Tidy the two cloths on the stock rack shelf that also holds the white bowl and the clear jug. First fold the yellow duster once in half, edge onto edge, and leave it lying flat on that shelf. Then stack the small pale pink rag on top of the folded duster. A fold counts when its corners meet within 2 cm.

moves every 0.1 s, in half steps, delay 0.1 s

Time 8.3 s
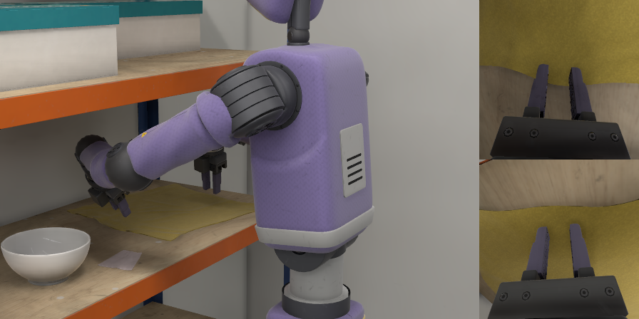C514 R486625688503598521574511434022e532584648 L440622634519579558571529436023e458578556

R498516500492500490500 L495522503
R501512496 L500516498
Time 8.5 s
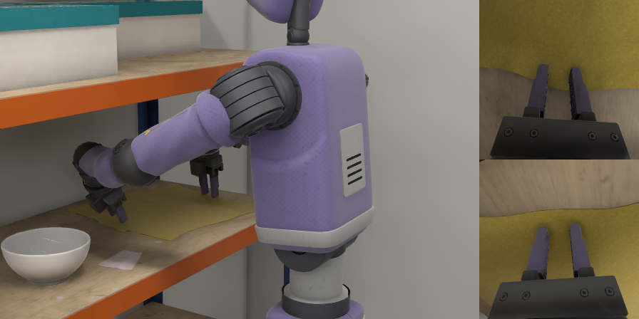C514 R485628688510598515575503434022e527582648 L439626636518580558572529437023e460578561

R503506495500500500497 L503508497
R503506497500500500490
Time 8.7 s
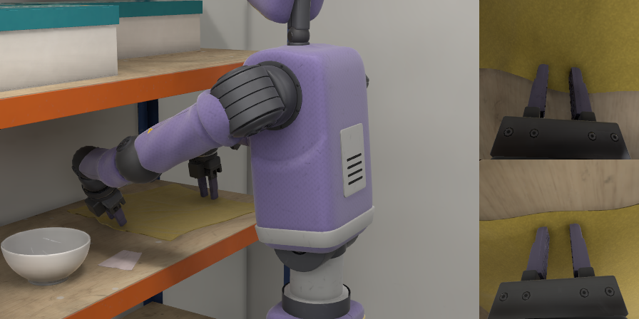C514 R485629688511598514575501433022e525580647 L438627636518579558571530437022e461577563

R500506498500500500490
R501506496500500500509
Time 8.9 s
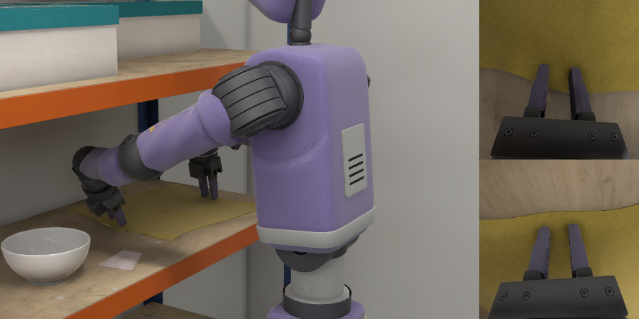C514 R485629688511598514575501433013e524580647 L438627636519579558572530437022e461577564

hold
hold
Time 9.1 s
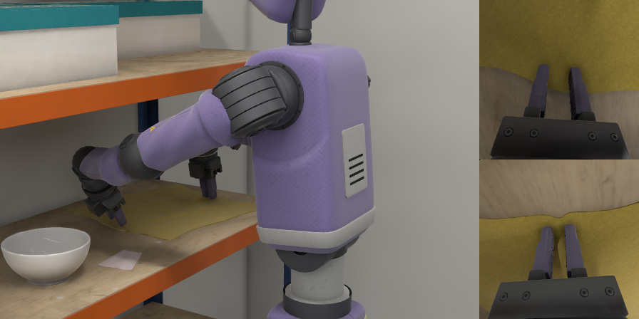C514 R485629688511598514575501433015e524580647 L438627636519579558572529437022e461577564

hold
R503506497500498500500 L503508495
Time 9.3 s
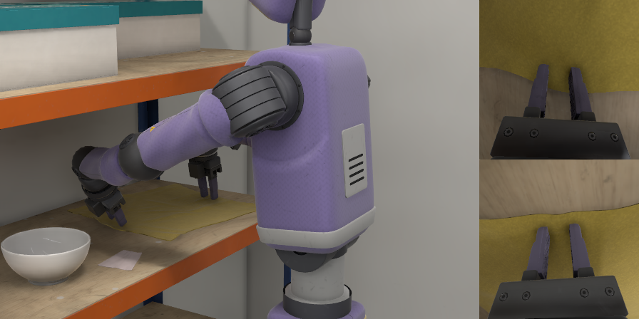C514 R485629688511598514575501433022e524580647 L438627636519579558572529437022e461576564

R503504497500496500500 L510506490495496495500
R503504497500492500500 L518506484489492487500
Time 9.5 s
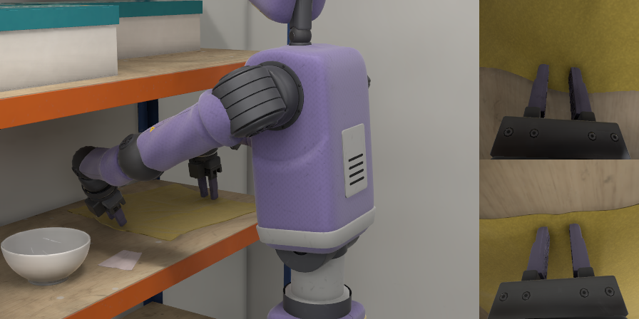C514 R485629688511598514575500434022e524580647 L438627636519579558572529437022e461577564

R503502497500488500500 L526504477484490482500
R505502497500486500500 L531504474480486479500
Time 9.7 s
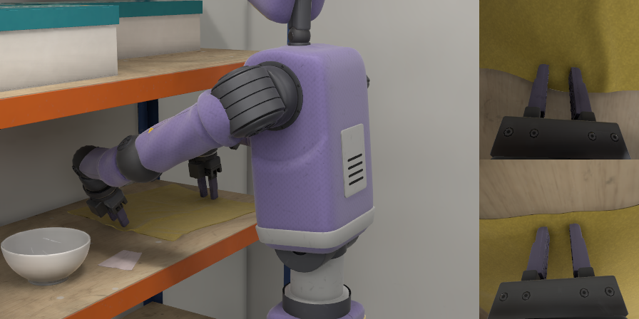C514 R485629688511598514578500437022e524580647 L440627634522581554576521438022e461577563

R505502497502486500500 L533504475481486477500
R505502495502488500500 L530502476484488480500
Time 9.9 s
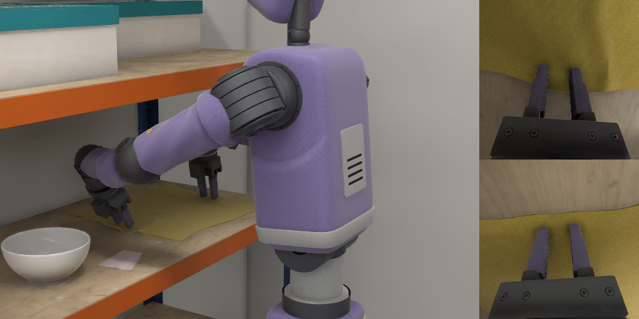C514 R485629688510598514581500441022e525580648 L443628632526583550580510441022e460578561

L520500484491492488500
R505502495500498500497 L508498492497498495497
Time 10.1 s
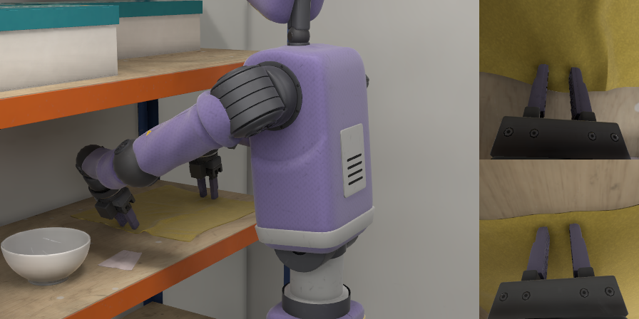C514 R485629688510598515583501444022e526581648 L446628630530583546583501445023e460578560

L505500495
hold
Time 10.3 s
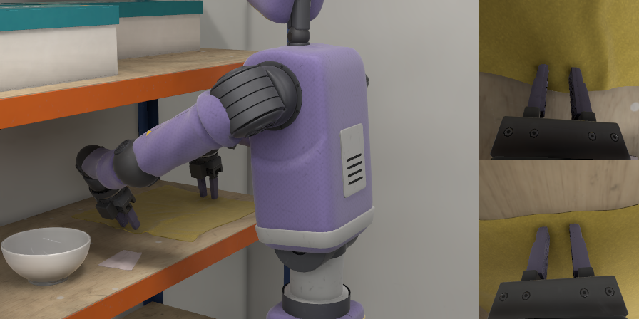C514 R485629688509598515583501445022e526581648 L446628630530583546583500445023e460578560

L503500495500500500497
R503502497500500500497
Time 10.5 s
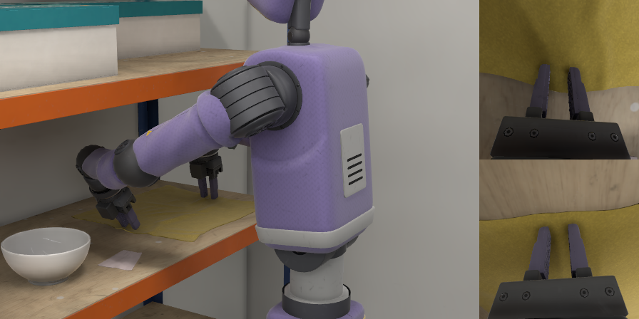C514 R485629688509598515583500445019e526581648 L446628630531583546583500445017e460578560

L503500495500500500497
R503504497500500500497
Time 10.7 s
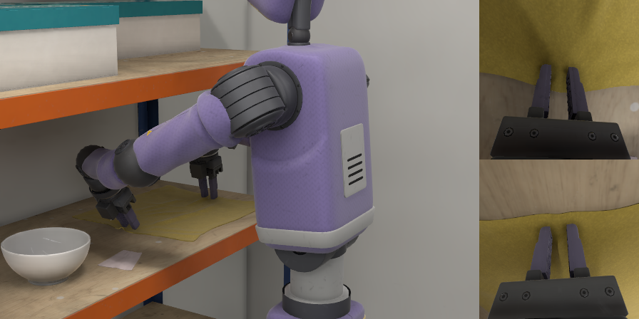C514 R485629688510598515583500445016e526581648 L446628630531583546583500445014e460578560

L503502497500500500497
R503502497500500500497
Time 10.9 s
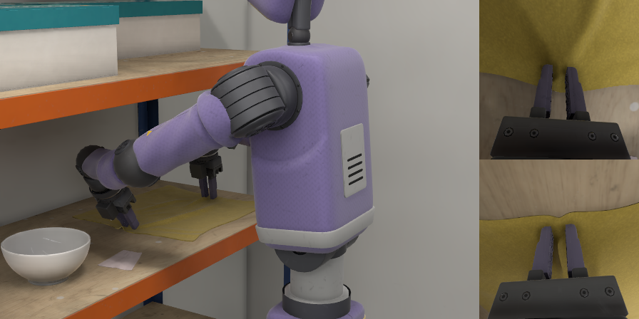C514 R485629688510598515583500445014e526581648 L446628630531583546583500445011e460578560

L503502497500500502497
R503502497502500500497
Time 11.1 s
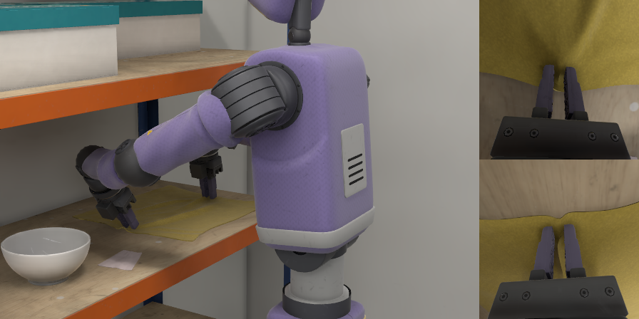C514 R485629688510598515583500445011e526581648 L446628630531583546583500444007e460578560

L501500496500498500497
R503502497500500500497
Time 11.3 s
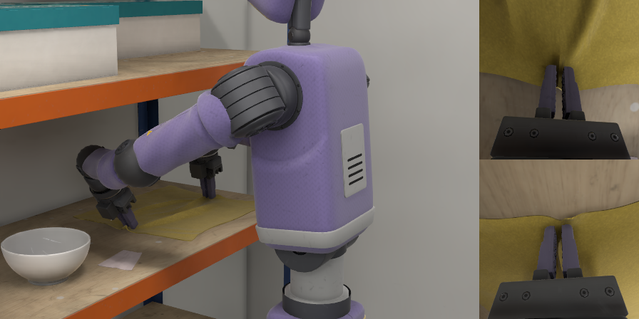C514 R485629688510598515584501445006e526581648 L446628630531583546583500445002e460578560

hold
L503502495
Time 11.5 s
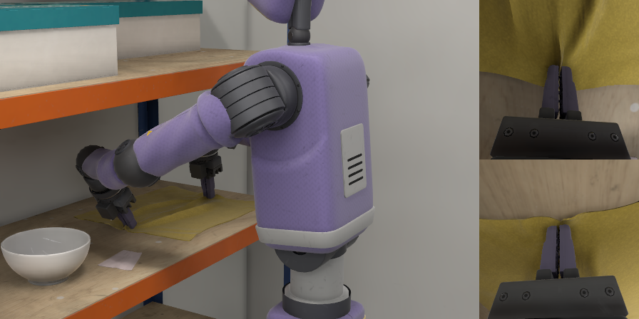C514 R485629688510598515584500445001e526581648 L446628630531583547584500445002e460578560

hold
hold
R500486498508502508500 L498486498508502512500
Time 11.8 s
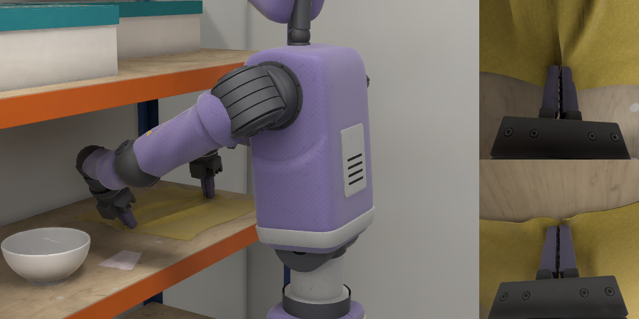C514 R485629688510598515584500445001e526581648 L446628630530583547584500445002e460579560

R498468500515504516500 L496468499517502522500
R496456501518504521500 L496456501523502526500
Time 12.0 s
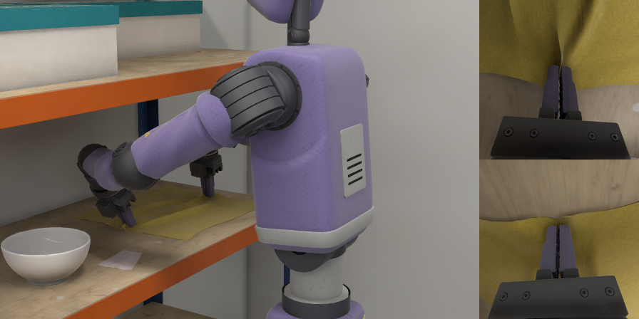C514 R484627689506598519583506444001e528582648 L445626631526583550583507445002e459579558

R491452502519504523500 L494454501523504526500
R491450504520504521500 L491454504523504526500
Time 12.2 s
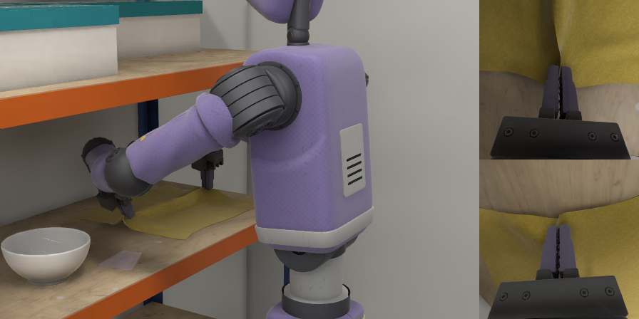C514 R483622689498597526581516444001e532583648 L445621631518580557581520445002e458580552

R488450506522504521500 L488452508525504526500
R486450507521504523500 L486450507525504526500
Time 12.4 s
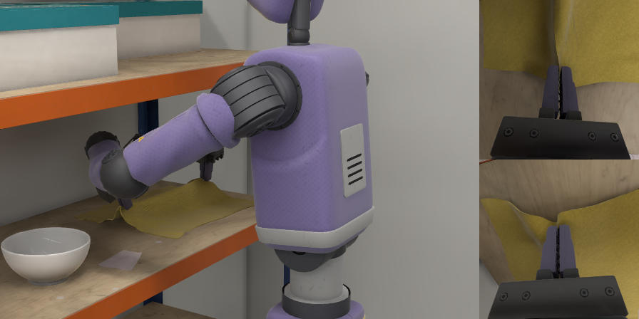C514 R482617690491594533579527444001e535584649 L443616632511577563577533446002e456580549

R484450509521504525500 L484450507524504528500
R483448511523504526500 L484450509522504528500
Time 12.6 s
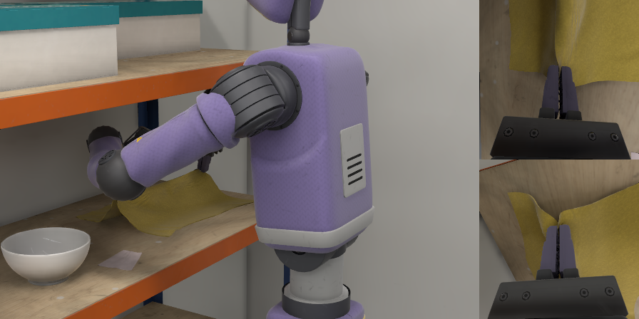C514 R480611691483590541575539446001e537585649 L441611633505571570572546448002e455580546

R483448511525504526500 L483448511523504526500
R484448509525506526500 L483448511523504526500
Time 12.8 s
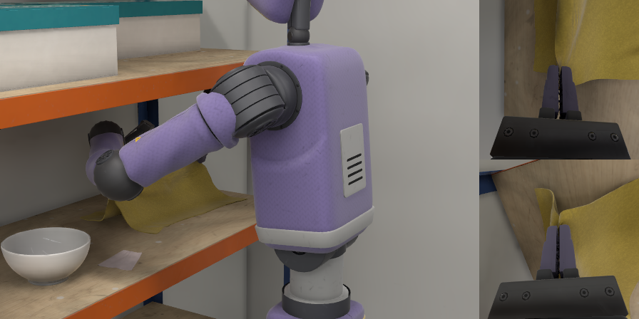C514 R478606693475584549569550449001e539585649 L439605634499565576566557452002e455580544

R484450509525506526500 L484448509523504526500
R484450507523504526500 L486450507523504526500
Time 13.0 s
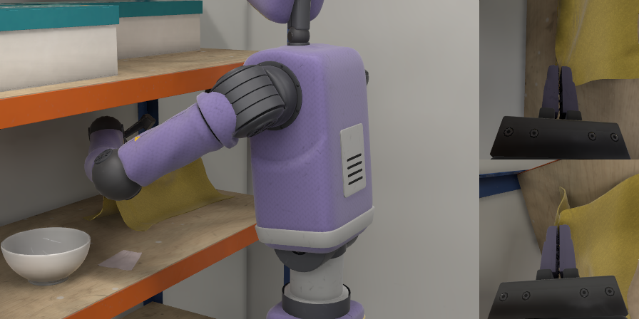C514 R476600694468576557563562452001e540586649 L437600636494558581559567456002e454579543

R488450506522504528500e510502500 L491452504521502523500
R500458498521504525500 L500458498519502523500
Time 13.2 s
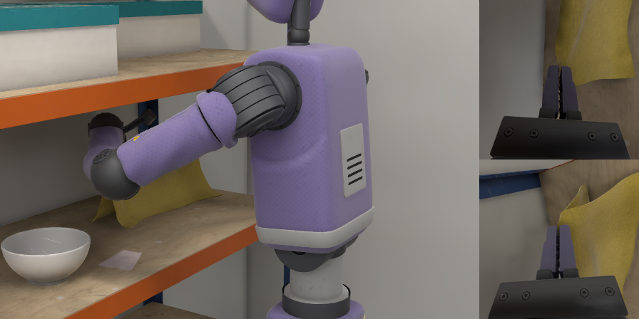C514 R474595695462567563555572457001e541587648 L436594637490550586552576461002e454579542

R515468489518502521500 L515468489516502520500
R530492478 L532492477506500508500
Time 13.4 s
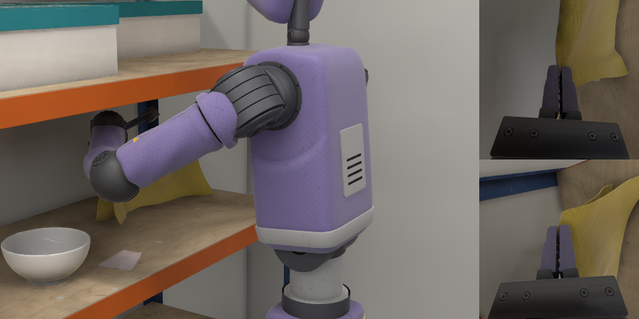C514 R475590695457559569548579462001e543587648 L436590637486544589545583466002e454579540

R544516469500498500500 L544516469499498496500
R553542465490498490500 L551540465491498488500
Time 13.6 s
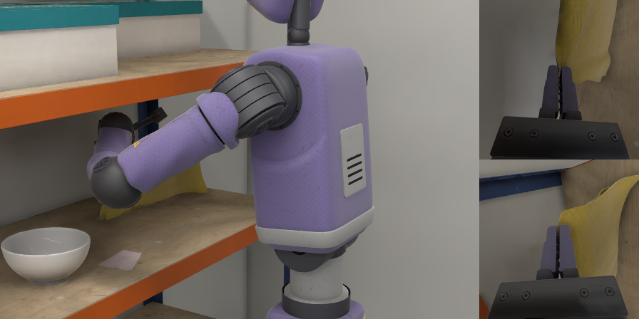C514 R479590692455556570546581464001e548589647 L440590634485542589544584468002e455581537

R556560462484496482500 L556558462482496479500
R554568461479494477500 L556566462479496475500
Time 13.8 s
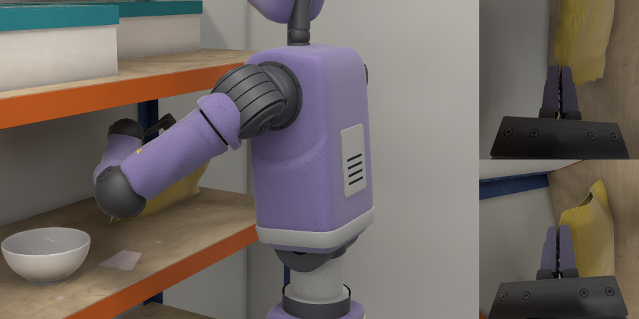C514 R485596688457561567550578461001e553590646 L446596630487547587549580464002e457584534

R554568463477494474500e538496494 L552568463477496474500
R551566465477494474500 L549564464475494474500
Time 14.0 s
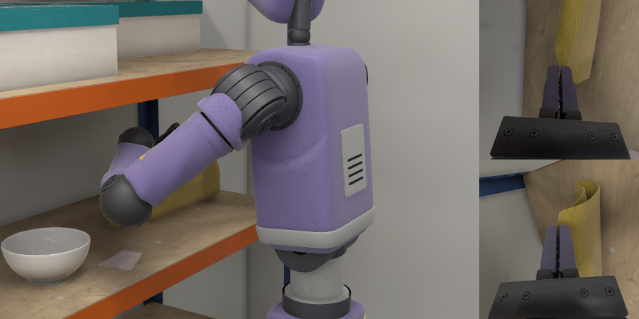C514 R490603685461570560557570457001e559591644 L452603626491555583557571459002e459587532

R549562466477494474500 L547560466475494474500
R546558468475492474500 L546556468475494474500
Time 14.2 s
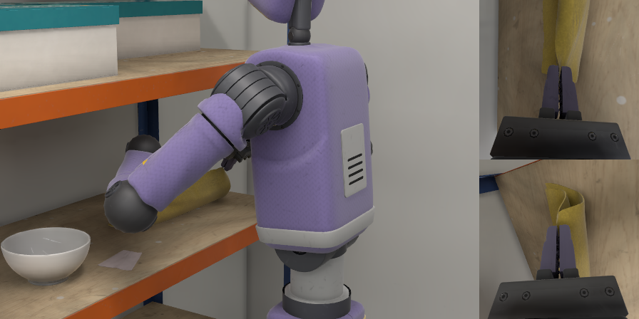C514 R496611681467578553565560453001e563590643 L457610623494563577565561454002e461589531

R546554468475492476500 L546552468475494474500
R546550468478494479500 L546548468479494477500
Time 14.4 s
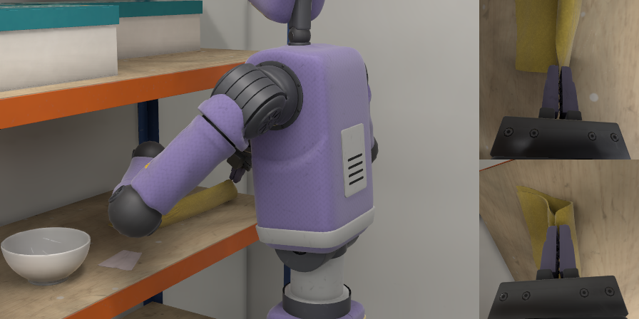C514 R501617678473585545571549450001e566590643 L462616619499571571571550451002e462590530

R546546468484496482500 L544544469482496481500
R537534472488498489500 L537532474488498489500
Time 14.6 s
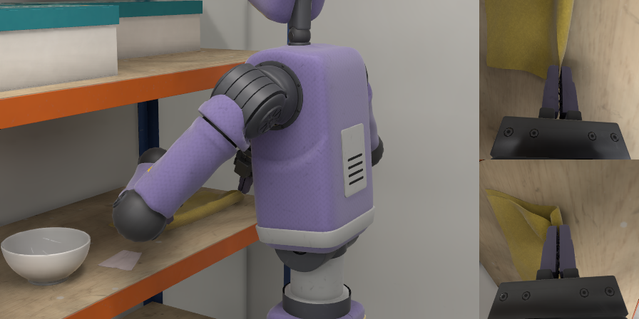C514 R506623674479590538576539448001e569590642 L467622616504576565576540449002e464592529

R527520480493498494519 L527520480493498494518
R515508489 L515510487
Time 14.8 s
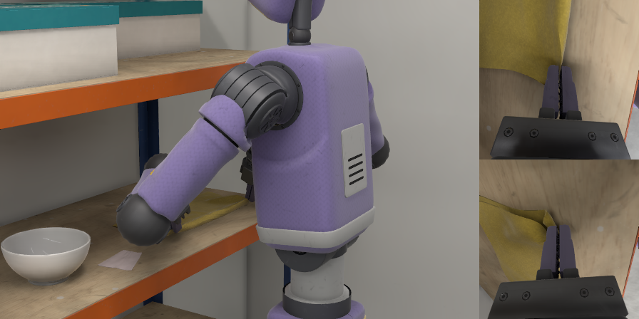C514 R510626672481592534577535447001e571590640 L471625613506578562578535448002e465593528

L505500495
R500494498 L500494498
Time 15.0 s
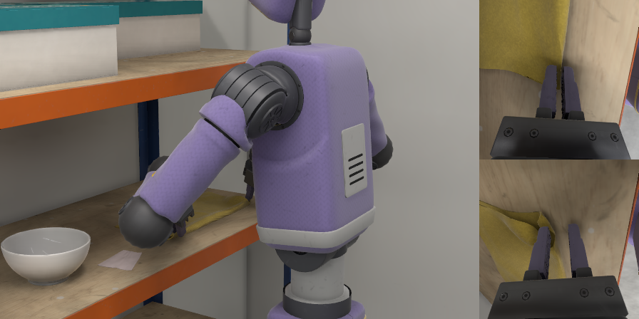C514 R511627671482593533578534447020e573589639 L472626613506579562578534448013e466594527

R500490498 L500490498
R503480497e499490512 L501480496
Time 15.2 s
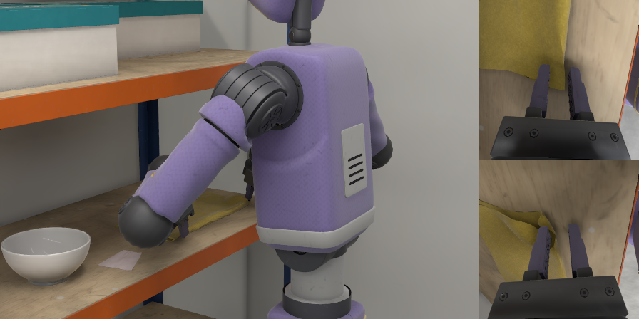C514 R511626671482593533578534447020e573589640 L472625613506579562578534448020e466594528

R505468495 L503470497
R505458495 L505458495
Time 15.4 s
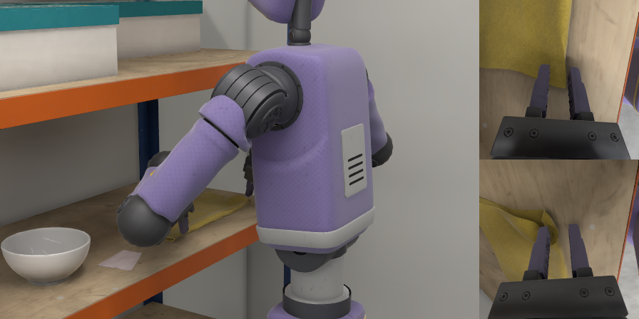C514 R511624671482593533578534447020e573588641 L472623612506579562578534448020e466593528

R505454495 L505454495
R503470495 L503470497
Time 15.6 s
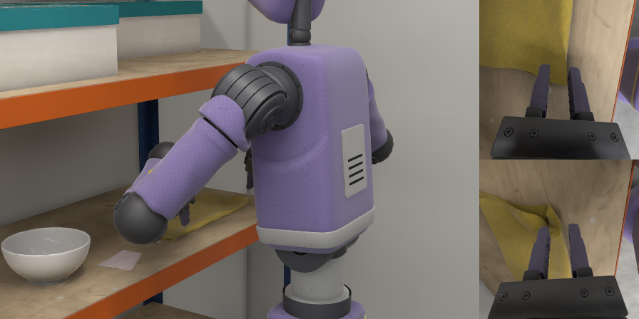C514 R511619671482592533578534447020e574587642 L473618612506579562578534448020e464593528

hold
R500498498 L500498498
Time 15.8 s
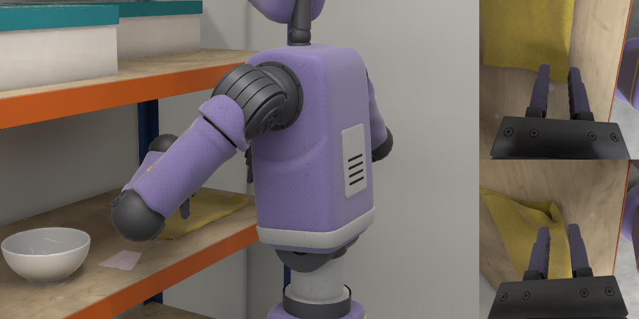C514 R512617670482592534578534447020e574586643 L473616612506579562578534448020e463592529

hold
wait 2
R508496481492486498500 L492500482493494496500
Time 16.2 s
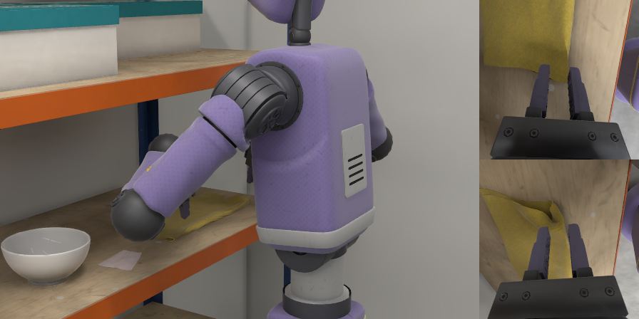C514 R512617671482593533578534447020e573586643 L473616612506579562578534448020e463592529

R514492464486472499500 L481502465486486491500
R519492453484468500500 L473502457484482490500
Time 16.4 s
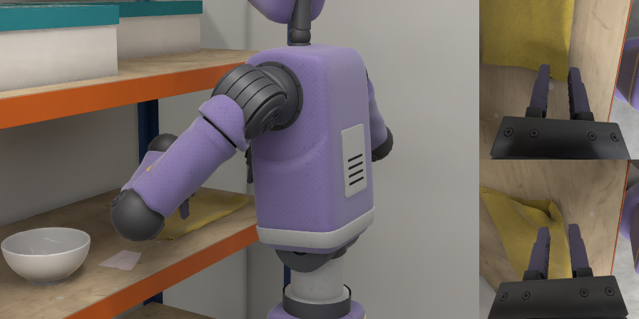C514 R512616669481593530580532450020e574585643 L472616611506580560580532449020e463591528

R522494450481468502500 L470504452483480492500
R523494446481468502500 L469506448481480492500
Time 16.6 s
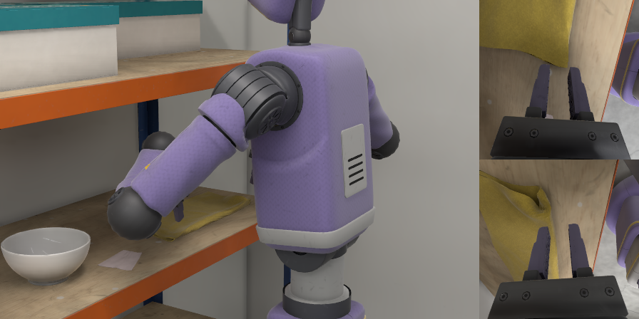C514 R514616664478595522586530458020e578584642 L469616606506583555584526453020e462590526

R523494444483468502500 L469508446481480492500
R526494442483468504500 L465510445481480494500
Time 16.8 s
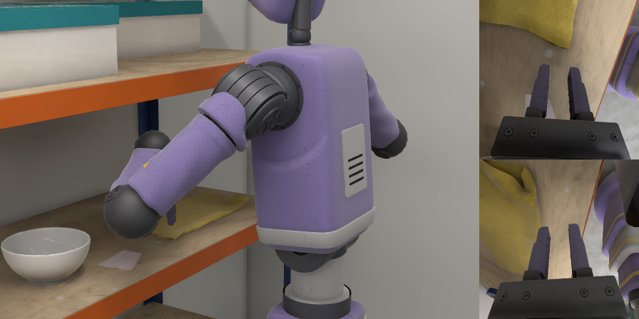C514 R517615659475596512590528467020e581583639 L465617601504587550588520458020e461588522

R526492442482468506500 L466512443481478494500
R526490442484468507500 L466518443483478494500
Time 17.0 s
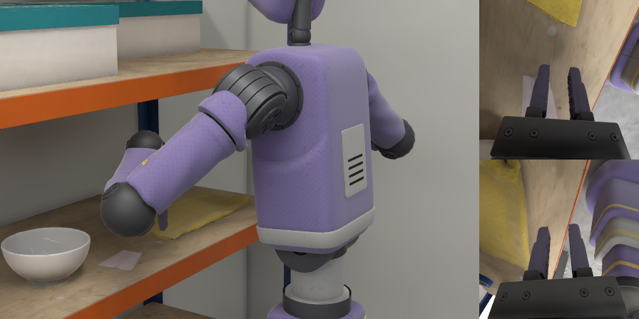C514 R519614653472596503593527477020e585583636 L462618595503590544592514463020e461586519

R525488444484468507500 L467524445483478494500
R523484452484470507500 L472530452482478496500
